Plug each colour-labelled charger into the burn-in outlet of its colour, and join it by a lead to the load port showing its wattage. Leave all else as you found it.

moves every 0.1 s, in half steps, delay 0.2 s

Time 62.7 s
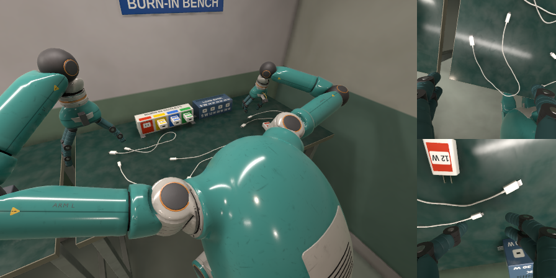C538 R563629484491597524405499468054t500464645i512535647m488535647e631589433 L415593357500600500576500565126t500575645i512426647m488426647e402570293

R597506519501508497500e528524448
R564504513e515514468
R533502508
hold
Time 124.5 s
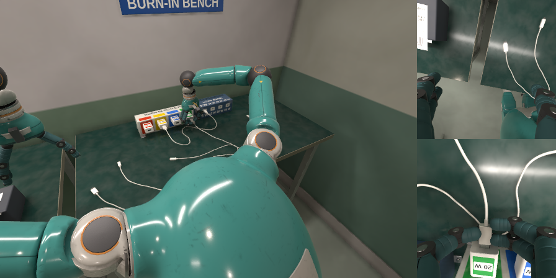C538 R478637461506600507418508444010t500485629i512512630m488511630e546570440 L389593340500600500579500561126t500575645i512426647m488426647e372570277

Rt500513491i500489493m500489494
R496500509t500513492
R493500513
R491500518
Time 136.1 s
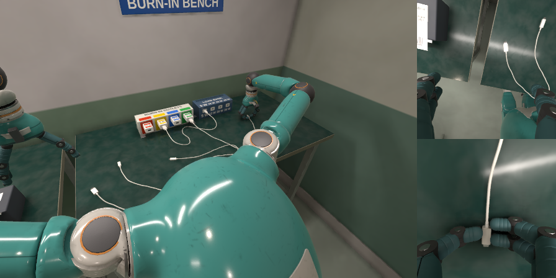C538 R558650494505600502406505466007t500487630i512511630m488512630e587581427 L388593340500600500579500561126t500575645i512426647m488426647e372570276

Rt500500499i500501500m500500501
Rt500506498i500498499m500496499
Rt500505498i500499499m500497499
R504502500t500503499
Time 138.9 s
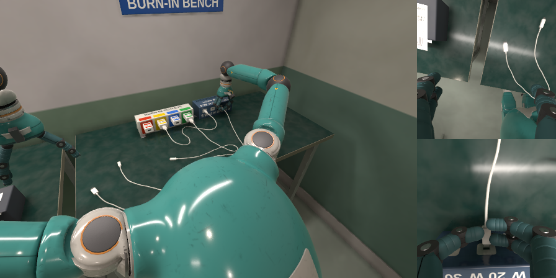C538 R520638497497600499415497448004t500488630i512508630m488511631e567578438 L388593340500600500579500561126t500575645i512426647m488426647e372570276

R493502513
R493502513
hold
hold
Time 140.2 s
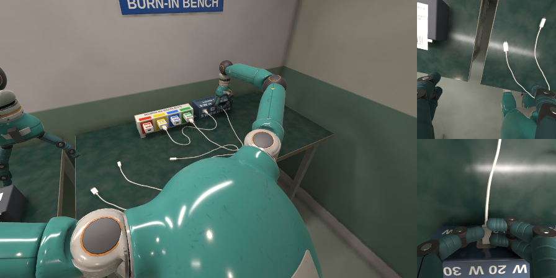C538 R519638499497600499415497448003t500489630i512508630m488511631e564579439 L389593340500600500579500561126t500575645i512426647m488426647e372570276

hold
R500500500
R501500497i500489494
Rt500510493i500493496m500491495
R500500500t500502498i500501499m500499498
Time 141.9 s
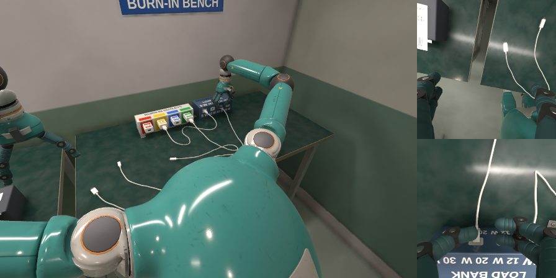C538 R516627486498600500420498440022t500480629i512519630m488519631e572575435 L388593340500600500579500561126t500575645i512426647m488426647e372570277

R434512399499462498500
R433512397499460498500
R434512399500462500500
R434512399502462499500
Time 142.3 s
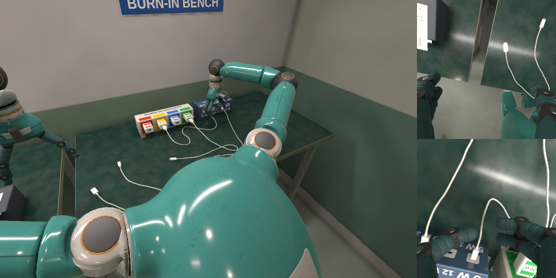C538 R502629464500600500440500420023t500480629i512519630m488519631e570574435 L388593340500600500579500561126t500575645i512426647m488426647e372570277

R433512397501462497500
R433512397499462498500e440480514
R434512399500462500500
R434512399500462500500
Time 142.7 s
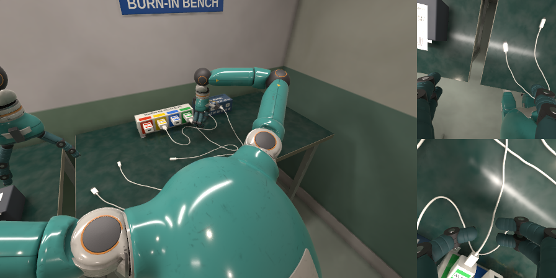C538 R488631442501600502466502406023t500479629i512519630m488519631e559571438 L388593340500600500579500561126t500575645i512426647m488426647e372570277

R434512399500462500500
R434512399500462500500
R438512403501464502500e404484496
R451508424501470502500
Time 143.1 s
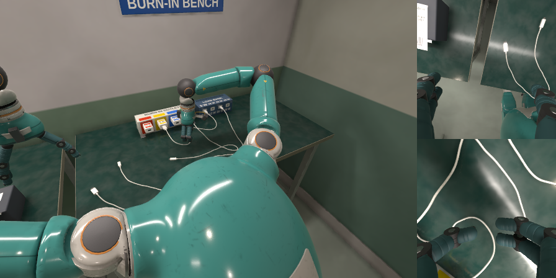C538 R473634421501600503494503400023t500479629i512519630m488519631e540568440 L388593340500600500579500561126t500575645i512426647m488426647e372570277

R466504445500478500500
R482502473
R494502492
hold
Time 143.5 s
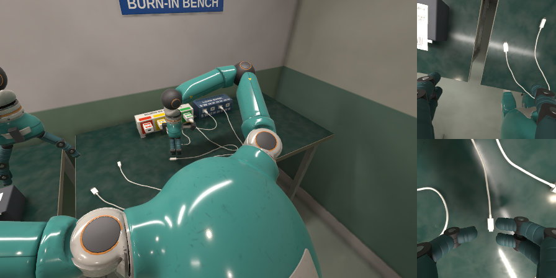C538 R463635406500600505513504401023t500479629i512519630m488519631e527566439 L388593340500600500579500561126t500575645i512426647m488426647e372570277

hold
R496526502501502502500
R494552501501504502500
R493562499
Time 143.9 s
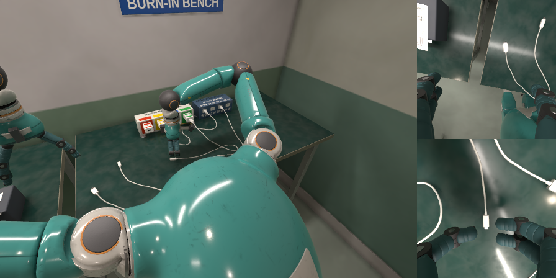C538 R463637406500600505513505401023t500479629i512519630m488519631e527567439 L388593340500600500579500561126t500575645i512426647m488426647e372570276

R496554500
R497540499
R500524500
R500512500
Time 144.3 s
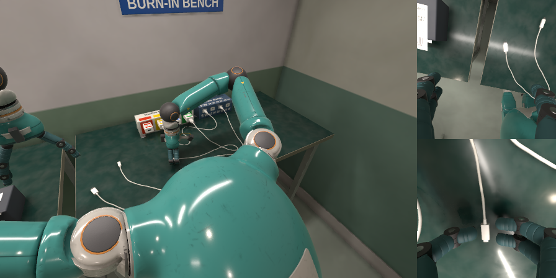C538 R462649406500600505511505401023t500479629i512519630m488519631e523573441 L388593340500600500579500561126t500575645i512426647m488426647e372570276

hold
hold
Rt500506500i500497501m500497501
Ri500496501m500496501
Rt500506500
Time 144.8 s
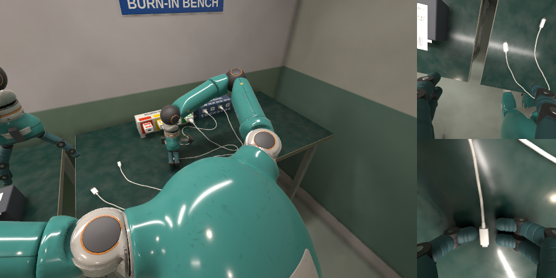C538 R462650406500600505511505401022t500480629i512519629m488519630e523573441 L388593340500600500579500561126t500575645i512426647m488426647e372570276

Ri500496501m500496501
Rt500502500i500496501m500496501
Rt500503500i500496501m500496501
Ri500496501m500496501
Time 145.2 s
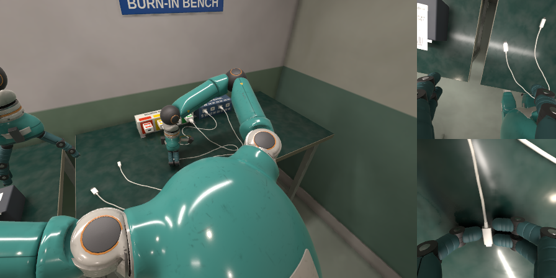C538 R462650406500600505511505401011t500486630i512514630m488514630e523573441 L388593340500600500579500561126t500575645i512426647m488426647e372570276

Rt500498500i500496501m500500501
Rt500498500i500496501
Ri500495500m500501500
hold
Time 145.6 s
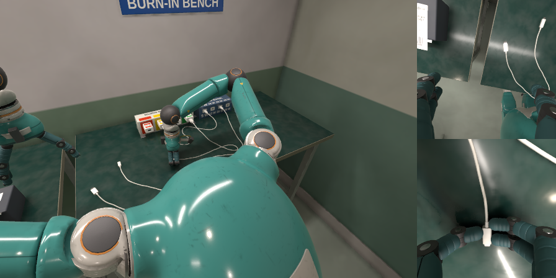C538 R462650406499600505511505401008t500486630i512510630m488513630e523573441 L388593340500600500579500561126t500575645i512426647m488426647e372570276

Rt500503498i500499499m500498499
Rt500509495i500496497m500493497
Rt500513492i500492495m500489495
R501500502t500513492i500490495m500489495
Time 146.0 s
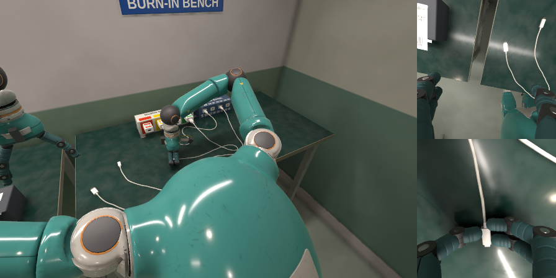C538 R462650406500600505511505401005t500487628i512508629m488512629e523573441 L388593340500600500579500561126t500575645i512426647m488426647e372570276

R501486502
R502464504502502499500t500513492e511476495
R513428516500506500500i500490495m500489495e533460490
R528404533500512500500t500514491
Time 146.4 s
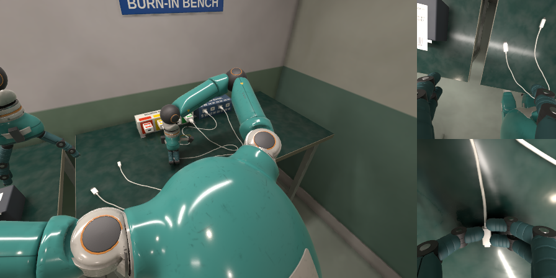C538 R462647406500600505511505401004t500488629i512507629m488511630e524571440 L388593340500600500579500561126t500575645i512426647m488426647e372570277

R553422561500524500500
R575460583499534498500i500489494m500488494
R586486596497538499500
R588496599497538499500
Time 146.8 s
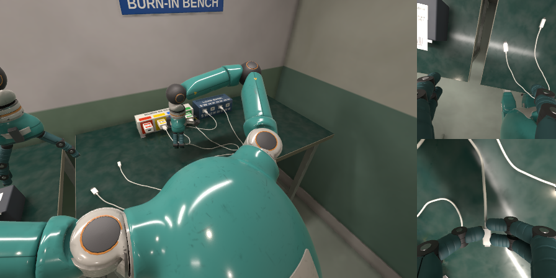C538 R470632415500600505498505400004t500489629i512508630m488511630e536566440 L388593340500600500579500561126t500575645i512426647m488426647e372569276

R588500601500538500500e606518480
R588500599500538500500
R588498599500540500500
R588500599497540499500
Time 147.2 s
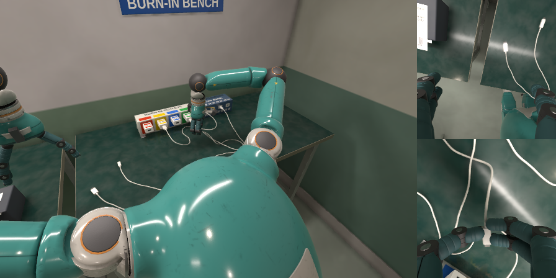C538 R492631439500600502467502406004t500489629i512507630m488511630e566571436 L388593340500600500579500561126t500575645i512426647m488426647e372569276

R588500599497538499500
R588498599500538500500
R588498599500538500500
R588500599498540501500
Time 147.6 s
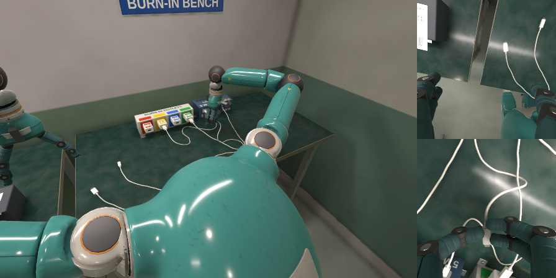C538 R511631460500600500441500419004t500489629i512507630m488511630e579576431 L388593340500600500579500561126t500575645i512426647m488426647e372569276

R588502599498540501500
R581504600500538500500
R560518607501532502500
R532532609501524502500e449500532
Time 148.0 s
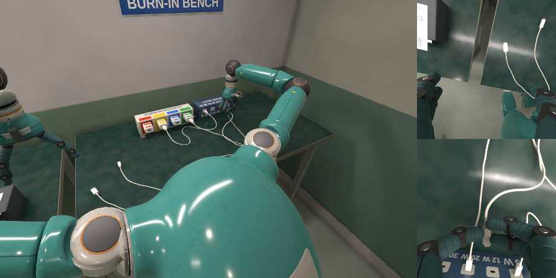C538 R530631481499600498420498440004t500489629i512507630m488511630e582578429 L388593340500600500579500561126t500575645i512426647m488426647e372569276

R504536585500514500500
R487526551
R486516521
hold
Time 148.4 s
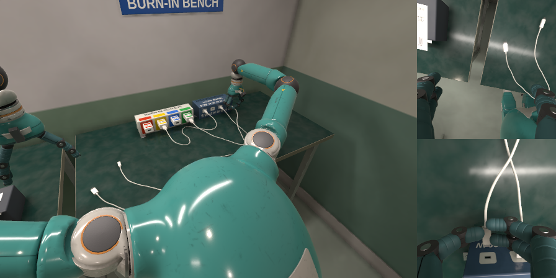C538 R534637499498600497413497450004t500489629i512507630m488511630e572578436 L388593340500600500579500561126t500575645i512426647m488426647e372570277

R498500501
hold
R498500501
R496500506502500499500
R493498513
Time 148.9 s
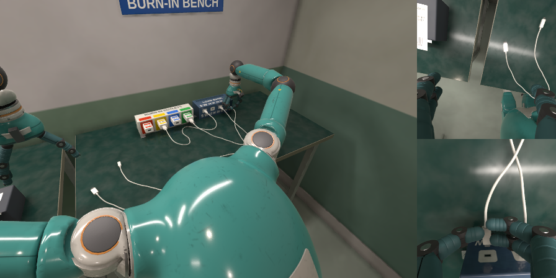C538 R533638499499600498414498450004t500489629i512507630m488511630e571579436 L388593340500600500579500561126t500575645i512426647m488426647e372570277

R491498513503500501500
R493500513
R496500511
R496500509
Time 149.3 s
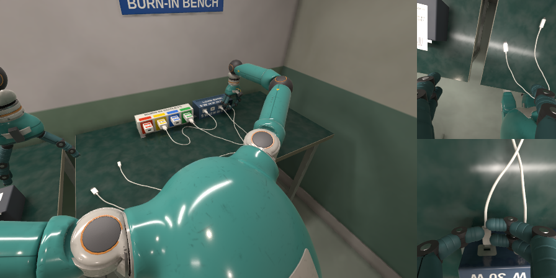C538 R532638502498600500413499450004t500489629i512507630m488511630e569579437 L388593340500600500579500561126t500575645i512426647m488426647e372570277

R494500510
R491500513
hold
hold
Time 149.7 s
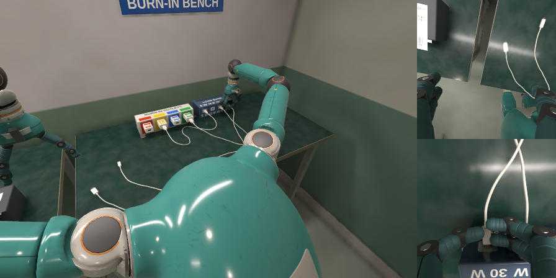C538 R531638504499600499413499450004t500489629i512507630m488511631e566579438 L389593340500600500579500561126t500575645i512426647m488426647e372570277

hold
hold
R494500510
R492502515
R490500516
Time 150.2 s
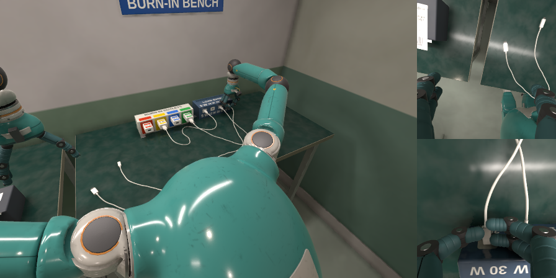C538 R530638504499600499413499450004t500489629i512508630m488511630e565579439 L389593340500600500579500561126t500575645i512426647m488426647e372570277

hold
R494502510
R497500504
R499500503
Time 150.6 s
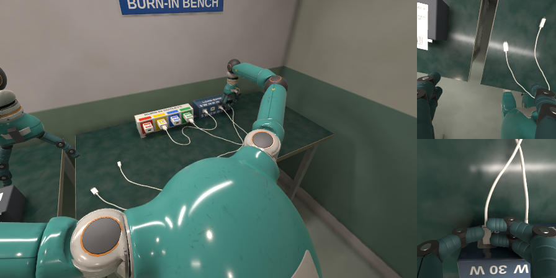C538 R530638504499600500413499450004t500489629i512508630m488511630e565579439 L389593340500600500579500561126t500575645i512426647m488426647e372570277

hold
hold
R498500501
R501500497m500488493
Rt500510493i500493496m500491495
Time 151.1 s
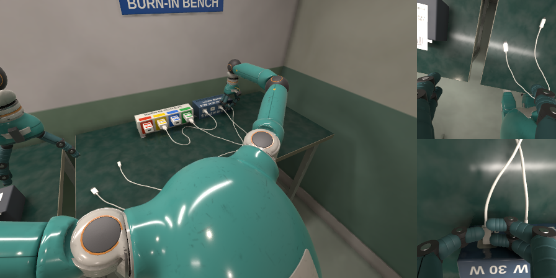C538 R530638504499600500413499450004t500489629i512508630m488511631e566579439 L388593340500600500579500561126t500575645i512426647m488426647e372570277

R500500500t500502498i500501499m500499498
Rt500496500i500507500m500504500
Rt500495500i500508500m500504500
Rt500495500i500507501m500504500
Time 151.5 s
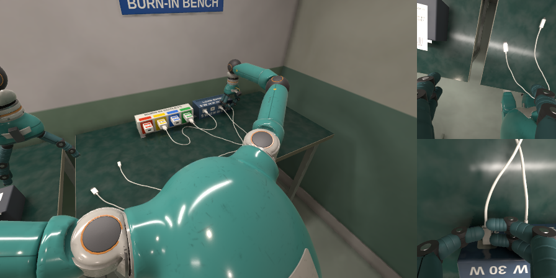C538 R530638504498600500413499450005t500488629i512509630m488512630e566579439 L388593340500600500579500561126t500575645i512426647m488426647e372570277

Ri500503501m500502500
R499498498t500499500
R504482494
R506462481500496500500t500496500i500504500m500504500
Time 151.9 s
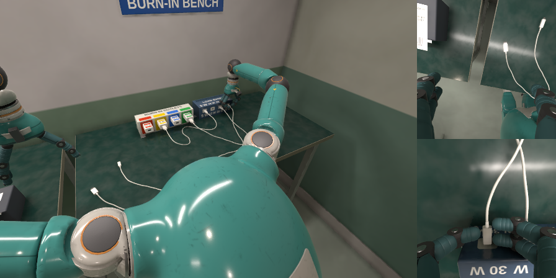C538 R530638504498600500413499450016t500483629i512516631m488516630e566579438 L388593340500600500579500561126t500575645i512426647m488426647e372570277

R498446447502484499500t500494500i500506500m500506500
R482444415502468499500
R466466396499456498500
R452490390499448498500
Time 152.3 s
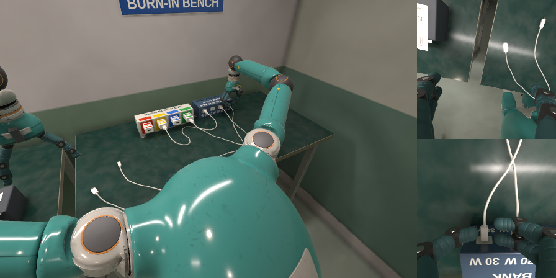C538 R530629496499600501418499443024t500479629i512520631m488520630e574576434 L388593340500600500579500561126t500575645i512426647m488426647e372570277

R446506388499444498500
R444510387498442501500
R443510385498442501500
R443510385497442499500e497490499
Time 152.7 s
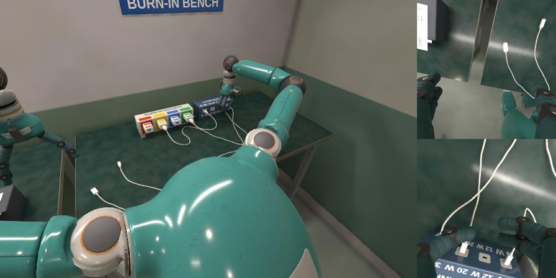C538 R520627473500600500445500416028t500477629i512522631m488522630e581576430 L388593340500600500579500561126t500575645i512426647m488426647e372570277

R443512385497442499500e487486504
R442510388498442501500
R444512387497444499500
R444510387497444499500
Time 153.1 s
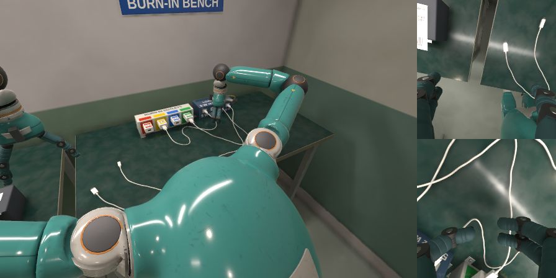C538 R507629449500600500485500401028t500477629i512522631m488522630e578574431 L388593340500600500579500561126t500575645i512426647m488426647e372570276

R444510387497444499500
R445510389498442501500e430474521
R445510389498442501500e419470520
R445510389498444501500e404472519
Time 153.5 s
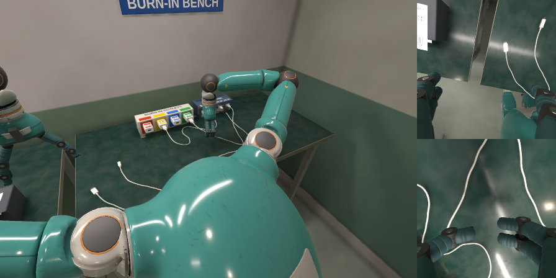C538 R495631425501600499527499404028t500477629i512522631m488522630e566570436 L388593340500600500579500561126t500575645i512426647m488426647e372569276

R445510389498444501500e388474513
R445510389497444499500
R445508389497444499500
R446508393498446501500
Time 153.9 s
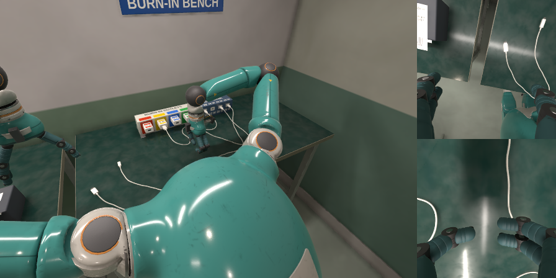C538 R482633402501600500564499423028t500477629i512522631m488522630e542564439 L388593340500600500579500561126t500575645i512426647m488426647e372570277

R457506414498456501500e396484480
R471506441498470501500
R486502471498486501500
R496500491498496501500
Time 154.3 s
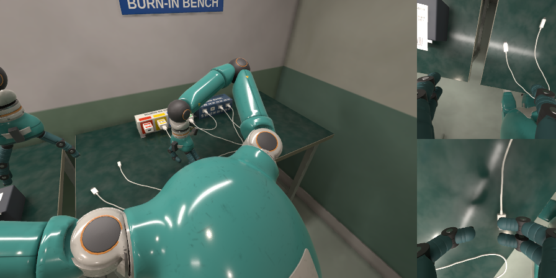C538 R472635381502600500587498451028t500477629i512522631m488522630e519561435 L388593340500600500579500561126t500575645i512426647m488426647e372570277

hold
hold
hold
hold
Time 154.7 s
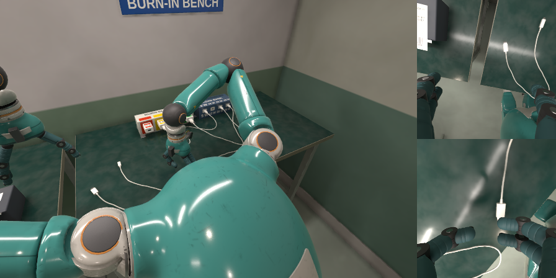C538 R471635379502600499589498454028t500477629i512522631m488522630e517561434 L388593340500600500579500561126t500575645i512426647m488426647e372570277

B497498497
B490493491
B484488485
B484488486
R503500501
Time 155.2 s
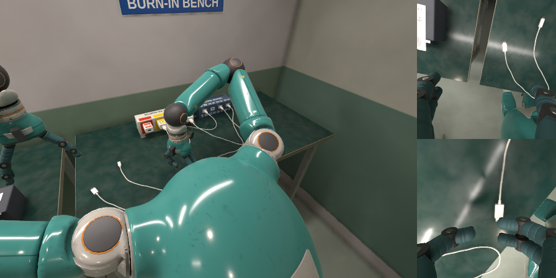C538 R474635379502600499588498453028t500477629i512522631m488522630e525561433 L391593341500600500580500560126t500575645i512426647m488426647e375570278

hold
hold
hold
hold
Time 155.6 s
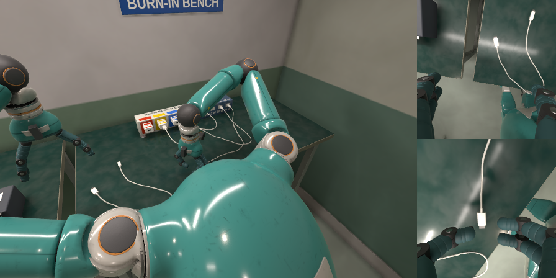C538 R480635378501600499587498451028t500477629i512522631m488522630e529561432 L396593342500600500581500558126t500575645i512426647m488426647e378570279

hold
hold
hold
hold
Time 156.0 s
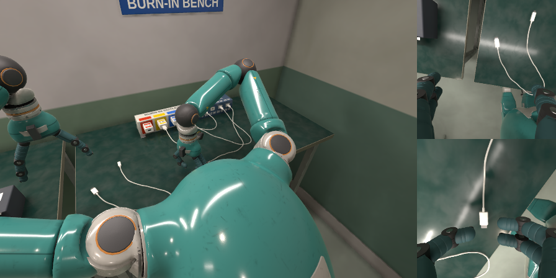C538 R480635378502600499587498451028t500477629i512522631m488522630e529561432 L396593342500600500581500558126t500575645i512426647m488426647e378570279

R499526498500502500500
R498550496501506502500
R499558498
R499552498
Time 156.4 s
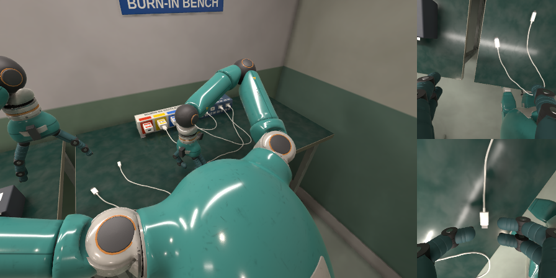C538 R480639378502600499587498450028t500477629i512522631m488522630e526564433 L396593342500600500581500558126t500575645i512426647m488426647e378570279

R499540498500502500500
R500524500
R500510500
hold
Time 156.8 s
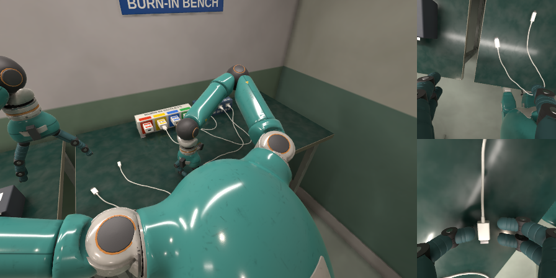C538 R480649378501600500585499448028t500477629i512522631m488522630e523569434 L396593342500600500581500558126t500575645i512426647m488426647e378570279

hold
R500502500
R500504500
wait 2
R501502502
R501500502
hold
R501502502t500506501i500497501m500496501
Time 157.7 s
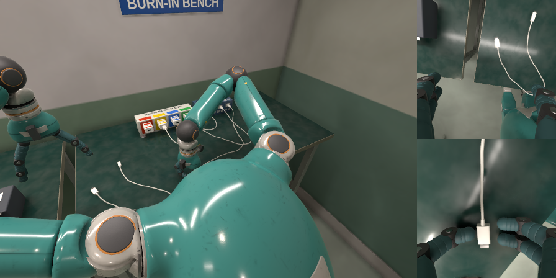C538 R480650378501600500585499448027t500477629i512521630m488522630e523569434 L396593342500600500581500558126t500575645i512426647m488426647e378570279

Ri500495500m500495500
R500502500t500506500m500495500
Ri500495500m500495500
Ri500495500m500495500
